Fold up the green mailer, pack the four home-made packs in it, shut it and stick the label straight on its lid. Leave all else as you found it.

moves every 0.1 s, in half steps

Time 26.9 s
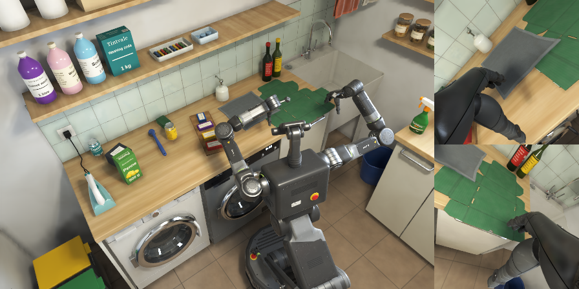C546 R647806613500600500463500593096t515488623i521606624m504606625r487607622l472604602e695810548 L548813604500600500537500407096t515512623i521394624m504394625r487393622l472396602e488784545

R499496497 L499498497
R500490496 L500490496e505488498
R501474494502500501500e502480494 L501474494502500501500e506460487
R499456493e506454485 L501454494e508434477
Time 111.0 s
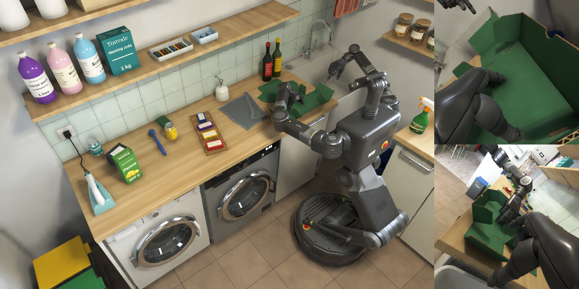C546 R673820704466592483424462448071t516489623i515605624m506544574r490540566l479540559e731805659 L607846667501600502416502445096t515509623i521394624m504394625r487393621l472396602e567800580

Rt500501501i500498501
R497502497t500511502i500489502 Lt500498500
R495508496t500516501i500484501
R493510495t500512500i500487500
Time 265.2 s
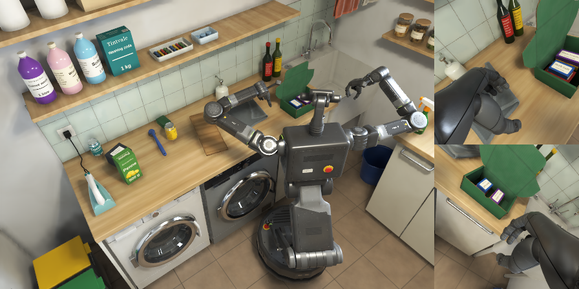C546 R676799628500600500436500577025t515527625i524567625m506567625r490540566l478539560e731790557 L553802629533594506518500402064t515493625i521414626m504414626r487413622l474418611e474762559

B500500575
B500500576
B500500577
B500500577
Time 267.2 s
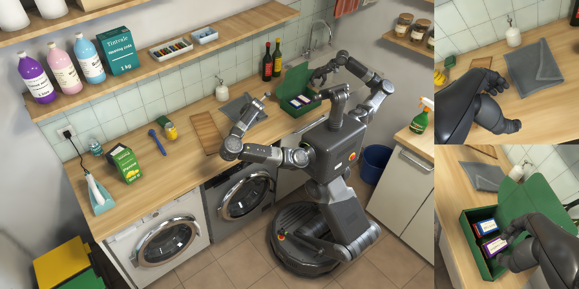C546 R638799661500600500406500534025t515527625i524567625m506567625r490540566l478539560e722790627 L532802599526594522565500424064t515493625i521414626m504414626r487413622l474418611e499762498

B478439499
B479442499
B480445499
B482449500
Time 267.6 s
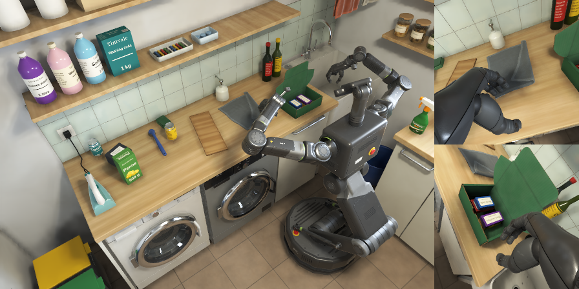C546 R665799668499600500406499534025t515527625i524567625m506567625r490540566l478539560e748790633 L559802606526594522565500424064t515493625i521414626m504414626r487413622l474418611e525762505

B484455500
B487462500
B491473500
B494483500
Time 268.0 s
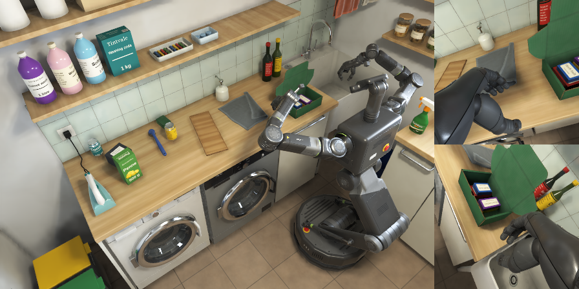C546 R683799672499600500406499534025t515527625i524567625m506567625r490540566l478539560e765790638 L576802611525594522565501424064t515493625i521414626m504414626r487413622l474418611e542763510

hold
hold
hold
hold
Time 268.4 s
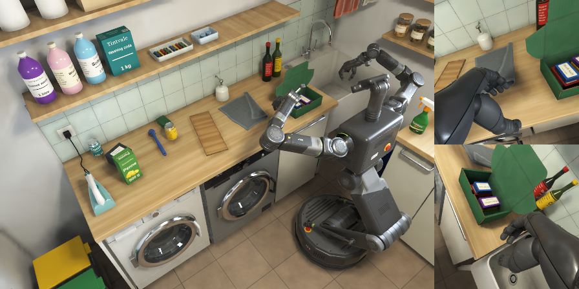C546 R682799672500600500406500534025t515527625i524567625m506567625r490540566l478539560e767790639 L576802611526594523565500424064t515493625i521414626m504414626r487413622l474418611e544763510

hold
hold
hold
hold
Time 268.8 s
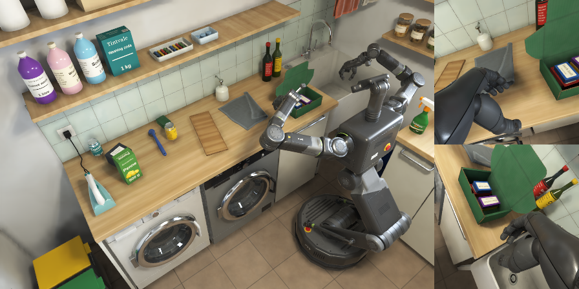C546 R684799673500600500406500534025t515527625i524567625m506567625r490540566l478539560e767790639 L577802611526594522565500424064t515493625i521414626m504414626r487413622l474418611e544762511

hold
Ll498494499
Lt500502500i500497500m500499500r500501499
Lt500508500i501490500m501494500r500517495l499503500
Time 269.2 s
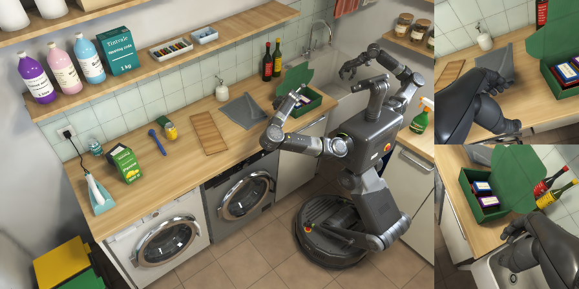C546 R683799673500600500406500534025t515527625i524567625m506567625r490540566l478539560e767790639 L577802611526594522565500424064t515493625i521413626m504414626r487414622l473415610e544762511

Lt500515499i502484499m501487500r501539477l503529496
Lt500516498i502485499m502483500r502541459l507547474
Lt500512498i502493499m502486499r504526456l505536454
Li501496499r502508472l502512458
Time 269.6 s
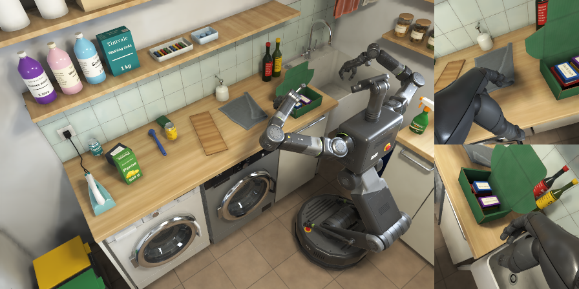C546 R683799673500600500406500534025t515527625i524567625m506567625r490540566l478539560e767790639 L577802611526594522565500424096t515510623i523396625m506396626r490459581l479462584e544762511

Ll500500478
Ll500499491
Lr500500495l500500496
Lr500500498l500500498
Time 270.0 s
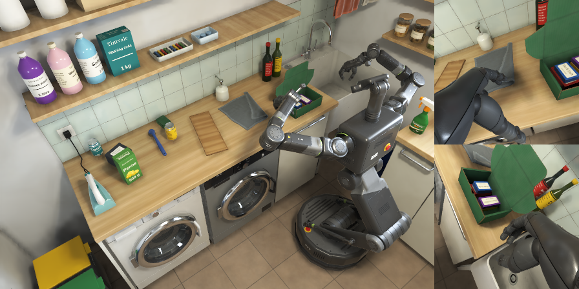C546 R683799673500600500406500534025t515527625i524567625m506567625r490540566l478539560e767790639 L577802611526594522565500424096t515513623i524394624m507394625r490460569l479461560e544762511

L499496502t500492501i500506501m500503500r500500497l500500499
L498480530505502493500t500487501i500512501m500509500
L497462562511504485500t500484501i500515501m500513500
L495450583515506480500t500486500i500513500m500513500
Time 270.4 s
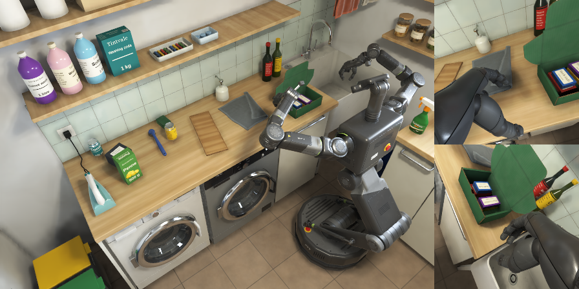C546 R683799672500600500406500534025t515527625i524567625m506567625r490540566l478539560e767790639 L577798617530592525564500423081t515500624i524406625m507402625r490460566l479461559e544762514

L495448587515506480500t500486500i500512500m500513500
L493448586515504480500t500487500i500512500m500512500
L494448585515504480500t500487500i500512500m500512500e508496556
L494448585517504481500i500506500m500512500e510498557
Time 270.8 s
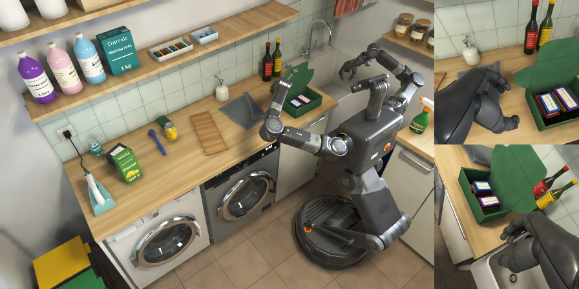C546 R683799673500600500406500534025t515527625i524567625m506567625r490540566l478539560e767790639 L577788635544584532561498421048t515483624i524422625m507418625r490460566l479461559e545761526

L496448583517506481500t500498500i500505500m500506500e512500558
L496448583517506481500t500499500i500503500m500505500
L496448583517504481500t500499500m500501500
L499456582515504480500t501486498i499507499m500506499r500499498l500499498
